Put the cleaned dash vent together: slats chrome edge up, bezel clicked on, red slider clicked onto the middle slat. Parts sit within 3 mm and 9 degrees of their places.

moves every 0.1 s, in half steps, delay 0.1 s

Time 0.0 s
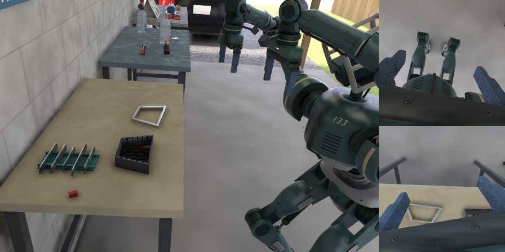C529 R547592542500600499528499404110e599563590 L576582471500600500471500596110e632551427

hold
B503499502
B509495507
B518490514
B528485521
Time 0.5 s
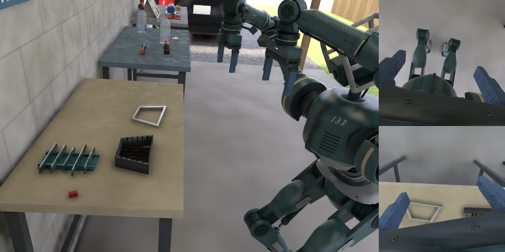C529 R543591541500600499530499405110e593563590 L573582471500600500469500595110e629551428

B537481527
B544477532
B549474536
B554472540
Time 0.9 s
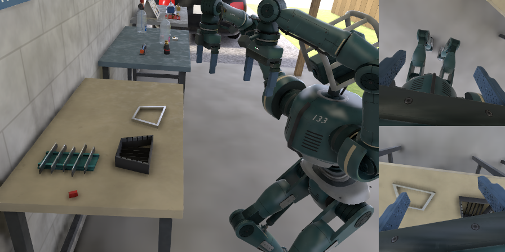C529 R519592533500600499539499408110e564563586 L555582466500600500460500592110e616551429

B558470543
B560469544
B560470544
B559471544
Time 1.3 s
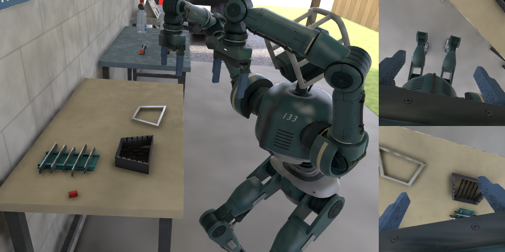C529 R486592519501600500551499414110e525563578 L532582457500600500449500586110e596551428

B556472542
B552473539
B546475535
B540479530
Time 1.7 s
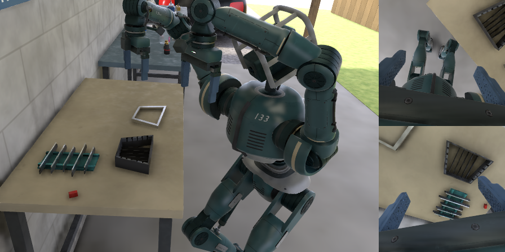C529 R460592502501600500561499420110e491563565 L512582446500600500439500579110e580551425

B532483524
B524487518
B515492511
hold
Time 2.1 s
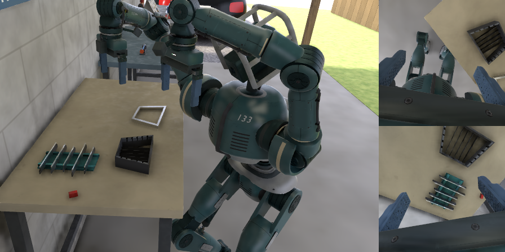C529 R447592493501600500565499424110e475563557 L503582440500600500434500575110e572551423

hold
hold
hold
hold
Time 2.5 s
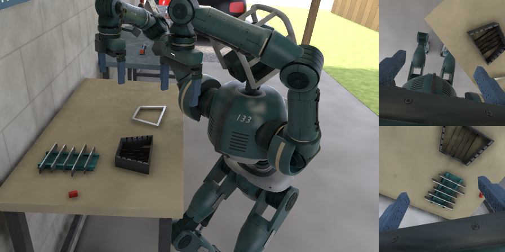C529 R448592493501600500565499424110e475563557 L503582440500600500434500575110e572551423

hold
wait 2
R499500504500502500500
R497496507497506501500
R494494515496512500500
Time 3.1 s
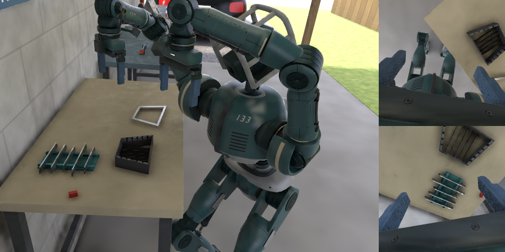C529 R447592493500600499564499423110e475563558 L503582440500600500434500575110e572551423

R490494520495518502500
R488492525493522502500
R488490530491524501500
R486490535489528502500e513508537
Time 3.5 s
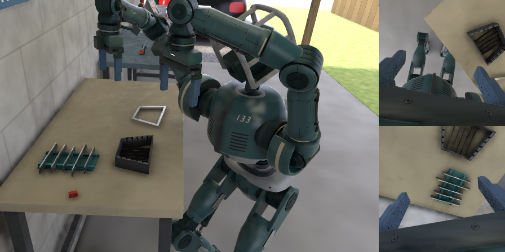C529 R445590498499600495553496415110e476565564 L503582440500600500434500575110e572551423

R484490541487534501500e516512543
R484492545486538499500e515518544
R483494549484540498500e513522548
R482496551482542497500e513528550
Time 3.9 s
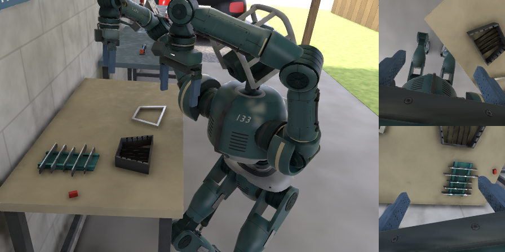C529 R442588507497599485529486405110e479568574 L503582440500600500434500575110e572551423

R482500551479546494500e512532552
R482504551478548491500e512538552
R485506550476548489500e509544549
R484512545475548486500e505550547
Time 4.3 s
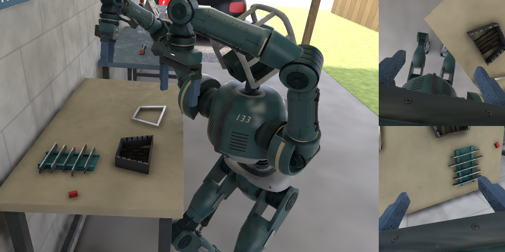C529 R438588518494595470494470405110e482577585 L503582440500600500434500575110e572552423

R484516541475548482500e502556544
R487520534474546479500e499560540
R486524525473544477500e495564535
R487526516472542474500
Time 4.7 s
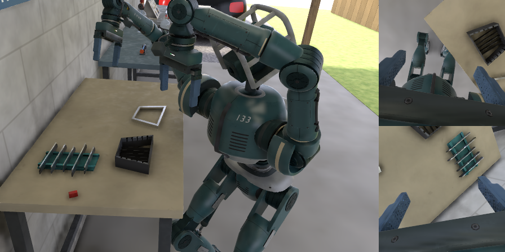C529 R435592526494589454457456421110e481590594 L503582440500600500434500575110e572551423

R490526505473540470500
R490526492474538468500
R491524479475534465500e475568503
R496520466476530463500e463564490
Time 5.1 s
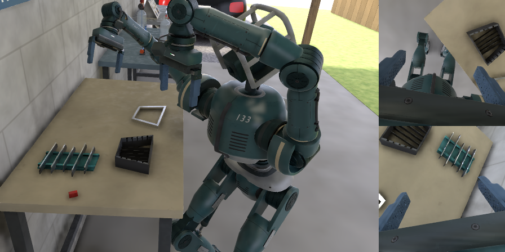C529 R433598526497578438427456447110e477605597 L503582440500600500434500575110e572551423

R498518454480526464500e460558482
R502514445482520463500e456554476
R503514437487516463500
R504516429493510463500e450538457
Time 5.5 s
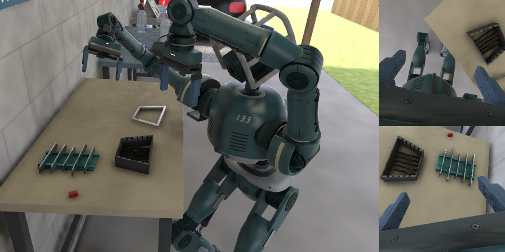C529 R433601515506568427409473467110e468617592 L503582440500600500434500575110e572552423

R506522425500506466500e449526448 Le501496498
R506526423507500471500e454512448 Le501502498
R509528426513498477500e457502445 Le498506499
R510532431518496481500e462494444 Le498504499
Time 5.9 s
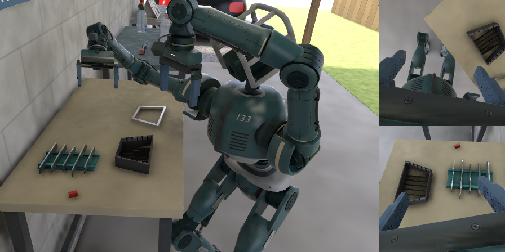C529 R434606499520567428405496470110e458620580 L503582440500600500434500575110e572551423

R510534435520494486500e467486446
R511532438523494490500e472480446
R512532442524496492500e476470450
R511528449527498498500e481468454
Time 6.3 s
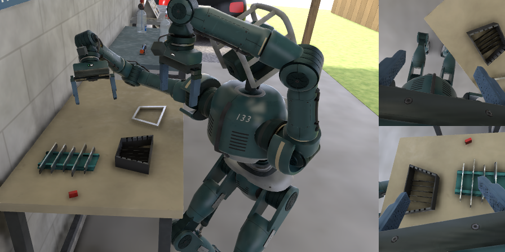C529 R436613486529574440406510467110e452617571 L503582440500600500434500575110e572551422

R511524455528500500500e484462453
R509522461527502502500e488458454
R506520468528504505500e491458456
R503516475528504506500e496460462
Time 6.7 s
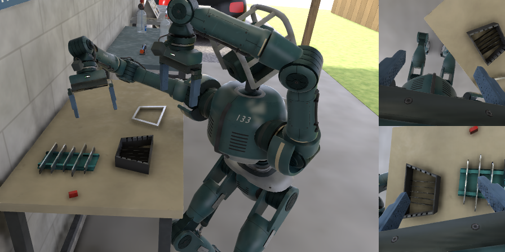C529 R439619475529586458406518470110e448607558 L503582440500600500434500575110e572552423

R501512481526506510500e500456466
R497510486525508512500e503454469
R495506492524510511500e506454472
R491504496522510511500e509456476
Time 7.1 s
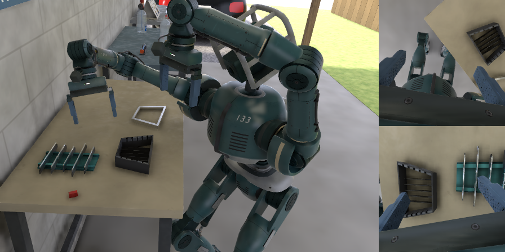C529 R438621472521595475404516479110e448597551 L503582440500600500434500575110e572551422

R489502500521510512500e511460478
R489498502518510514500e512462481
R490496505516510513500e512466485
R489494506515510512500e512470485
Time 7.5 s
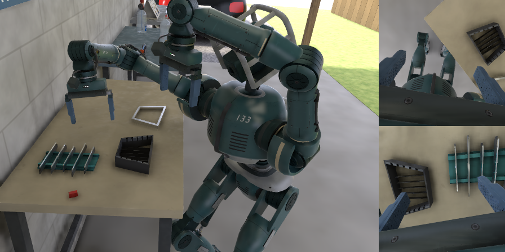C529 R436621472511599488401509488110e451589547 L503582440500600500434500575110e572552423

R489494506513508510500e511472487
R489494506510508508500e510476491
R491494507508508507500e509480493
R492496505506506507500e508486495
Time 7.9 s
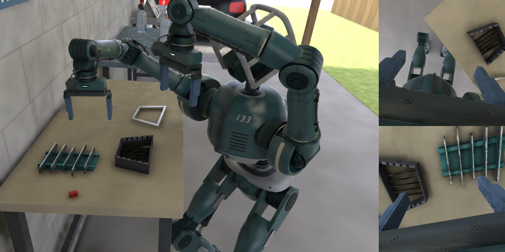C529 R434620473503600497400503496110e453584545 L503582440500600500434500575110e572552422

R494498504505504504500e506490496
R497498501503502503500
hold
hold
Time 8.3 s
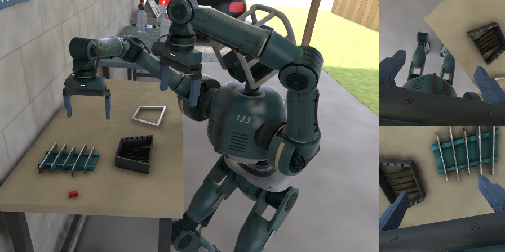C529 R433619474500600500400500498110e454582544 L503582440500600500434500575110e572552423

R493524491500500500460
R483552478500500500460
R474574468501500498460
R470582462500500500460
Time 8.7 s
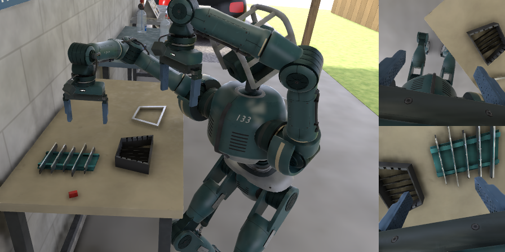C529 R430626471500600500400500498091e452586540 L503582440500600500434500575110e572552423

R468576460500500500460
R468566460500500500460
R479558472498500499460e491518473
R492554488497498501460
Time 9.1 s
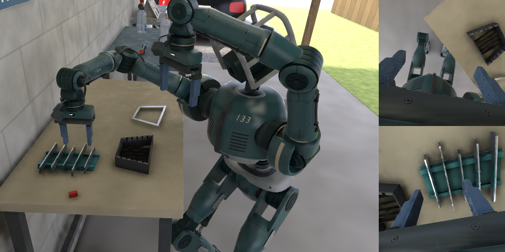C529 R424642462501600501400501499055e449591532 L503582440500600500434500575110e572552423

R499542497
R500530500500500500500
R500514500
hold
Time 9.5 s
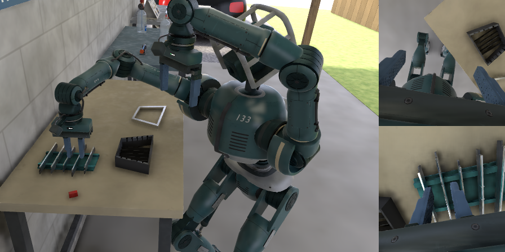C529 R423651462501600500400501498020e448593532 L503582440500600500434500575110e572552422

hold
R500500500
hold
R500508500
R498522499502500501500
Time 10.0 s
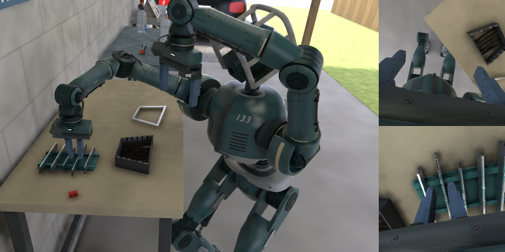C529 R423651462500600500400500498020e448594532 L503582440500600500434500575110e572552422

R498530499
R499526497502502501500
R501516498
hold
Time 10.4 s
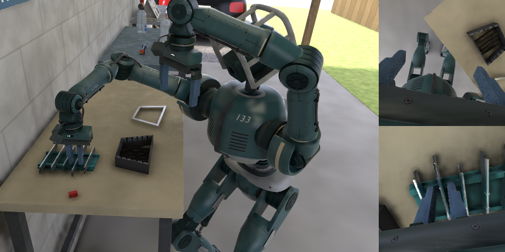C529 R423656461500600501400500499020e447596531 L503582440500600500434500575110e572552422

R500502500
R500500500500500500480
hold
hold
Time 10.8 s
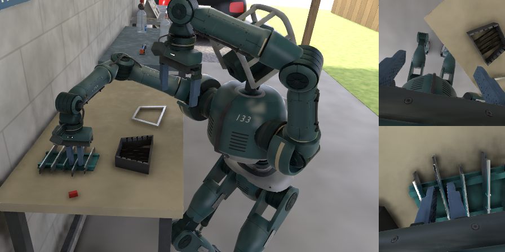C529 R423657461500600501400500499009e447596531 L503582440500600500434500575110e572552422

hold
R500496500 L501502496
R500472500 L515508478500496500500
R502448501 L528516455500492500500e537500471
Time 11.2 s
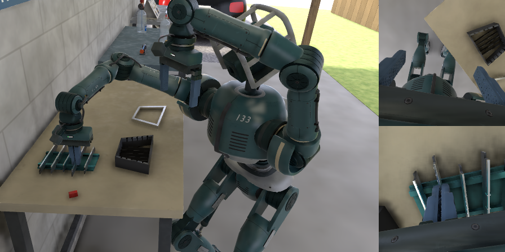C529 R423654461500600501400500499002e447595531 L504583438500600500433500575110e573552421

R520436504 L543522433500488500500e554504461
R541438510 L552528421500482500500e561508453
R568458518503500499500 L553530418500480500500
R590482522e510476534 L553530418500480500500e556526438
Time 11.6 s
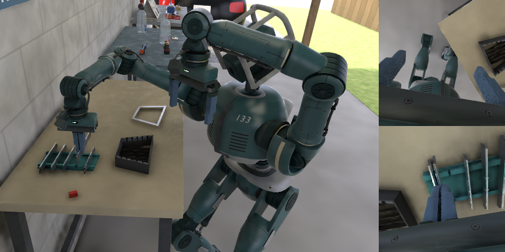C529 R431642463500600502400500499002e450589535 L514588422500600500425500566110e586553411

R599496526503500499500e510480534 L552530415500478500500
R602498525e510484530 L552530415500478500500
R602500525503500497500e510486523 L553528418498480499500e551536451
R599500526 L553530418499480497500e546546447
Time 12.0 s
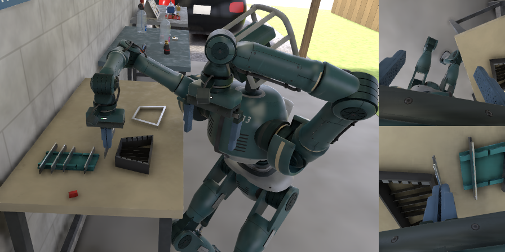C529 R450642468500600503400500499002e451586541 L524594406499600500416499555110e595558402

R592500523 L552530417501480498500e546542458
R582502521 L550528421500480500500e548536469
R571502517503500499500 L547524428498482499500e543532478
R555502513 L540524436498486499500e533534476
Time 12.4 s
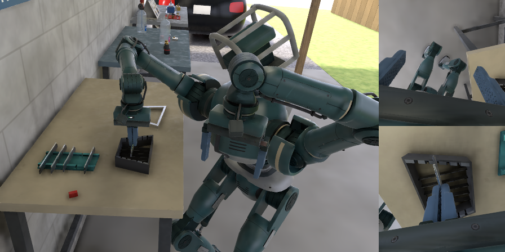C529 R471642473500600505400500499002e454582544 L537601387500600500408500540110e608569392

R535508509 L531520448500490500500e523536475
R519512505 L526514461500494500500e518528481
R508508501 L515508478
hold
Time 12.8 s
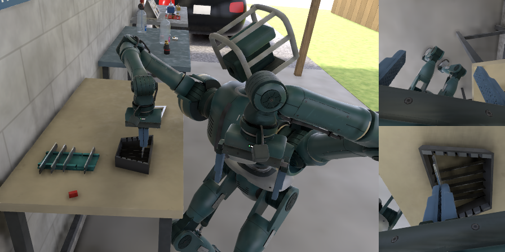C529 R476644475500600505400500499002e454582543 L542604378500600500407500536110e612575388

R500500500
hold
hold
R500504500
R499510502
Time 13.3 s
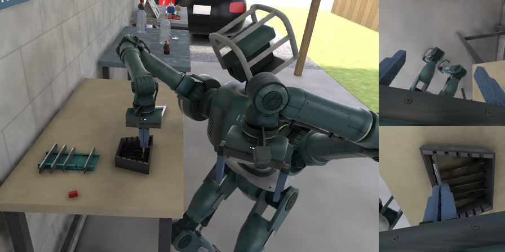C529 R476644475500600505400500499002e454582543 L542604378500600500407500536110e612575388

R499512502
R499512502
R500512500
R500512500
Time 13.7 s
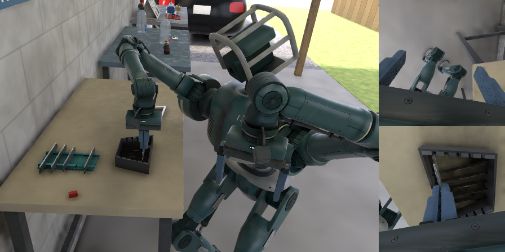C529 R476646475500600505400500499002e454583543 L542604378500600500407500536110e612575388

R500512500
R500510500
R499506497
R500504496
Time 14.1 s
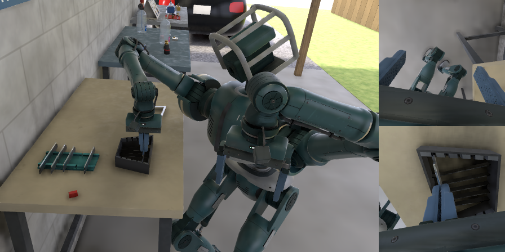C529 R476649475500600505400500499002e453583543 L542604378500600500407500536110e612575388

R500506496
R501508498
R500508500497500501500
R500508500496500500500
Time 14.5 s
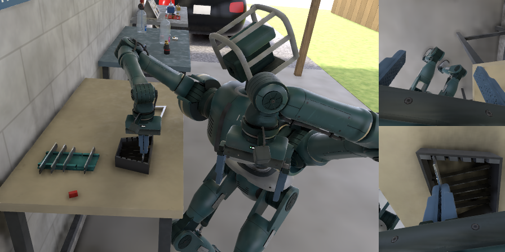C529 R476650474500600505400500499002e453584542 L542604378500600500407500536110e612575388

R499508502496500500500
R501508503496500500500
hold
hold
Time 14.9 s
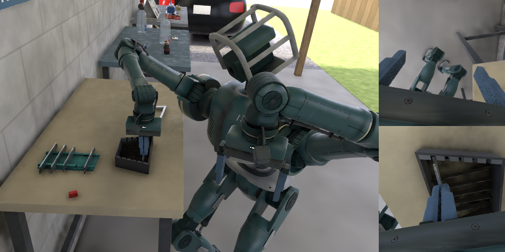C529 R476652474500600502400500499002e452585544 L542604378500600500407500536110e612575388

hold
R500500500500500500510
R500500500500500500507
hold
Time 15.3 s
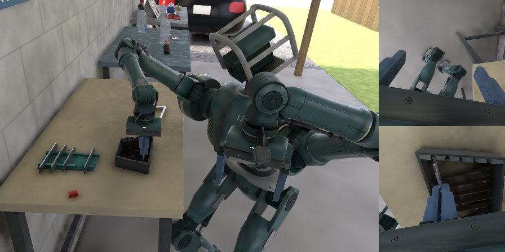C529 R476652474500600502400500499011e452585544 L542604378500600500407500536110e612575388

R498486499
R498462499
R476458495
R442472490500500500512
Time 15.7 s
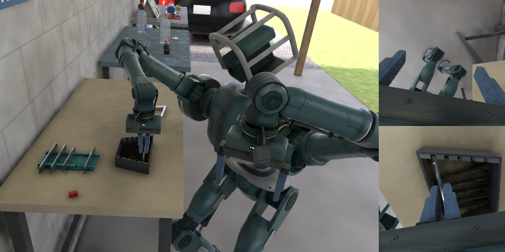C529 R476646474500600501400500499008e453584545 L542604378500600500407500536110e612575388

R413488487e495510507
R398496486e493512502
R397500484e492514493
R395502483
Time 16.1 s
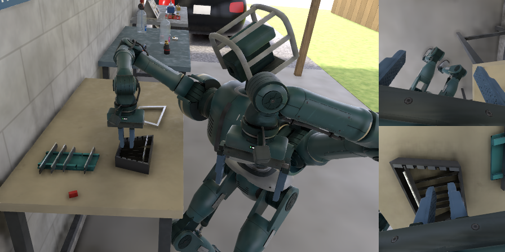C529 R460644472500600501400500499020e452586546 L542604378500600500407500536110e612575388

R395500483
R394500485
R394500485
R395502483
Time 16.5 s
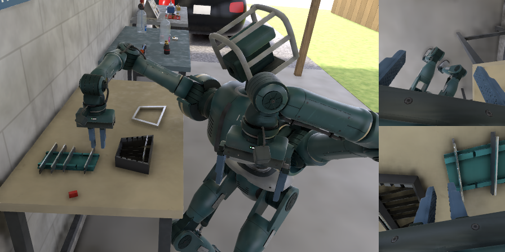C529 R434644468501600501400501499020e449590540 L542604378500600500407500536110e612575388

R395502483
R395502483e496510438
R401504483
R410506484
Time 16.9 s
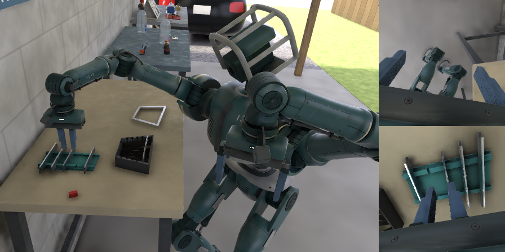C529 R411644465501600501400501499020e448594527 L542604378500600500407500536110e612575388

R428516487
R450528489
R472534494
R490532498
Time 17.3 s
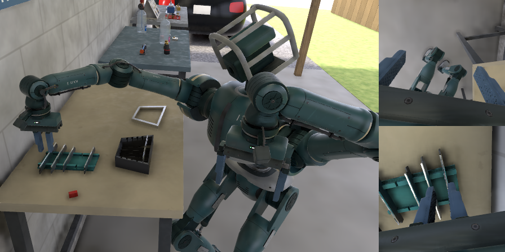C529 R398648462501600501400501499020e448599516 L542604378500600500407500536110e612575388

R498520499
hold
hold
R501502498
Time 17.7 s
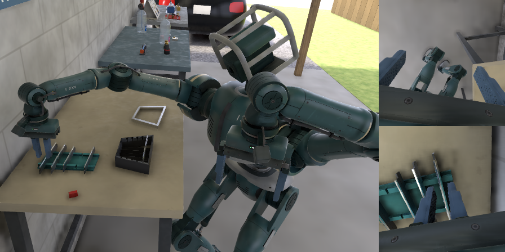C529 R397652462500600501400500499020e448601517 L542604378500600500407500536110e612575388

R501512498
R503522499
R503522499
R501516498
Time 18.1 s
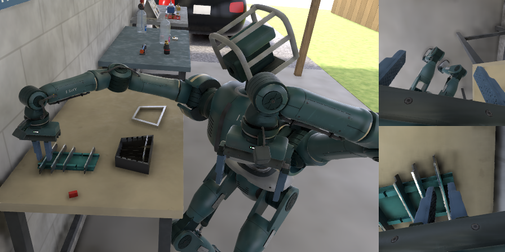C529 R397655462500600501400500499020e447602517 L542604378500600500407500536110e612575388

R501508498
hold
hold
R500500500500500500480
hold
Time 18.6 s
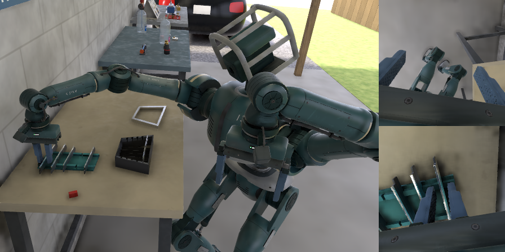C529 R398656462500600501400500499020e447602517 L542604378500600500407500536110e612575388

hold
hold
R500494500
R500472500
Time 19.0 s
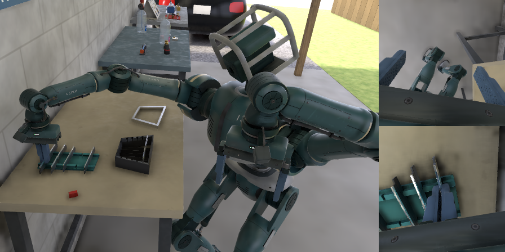C529 R398657462500600501400500499002e447602517 L542604378500600500407500536110e612575388

R504448501
R520436504
R540438507
R568460513
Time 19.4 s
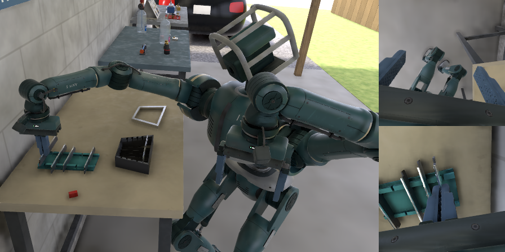C529 R399647462500600501400500499002e448598518 L542604378500600500407500536110e612575388

R592482518503500499500e504466572
R600494519e506472569
R602498518e507480560
R602500518503500499500e508484550
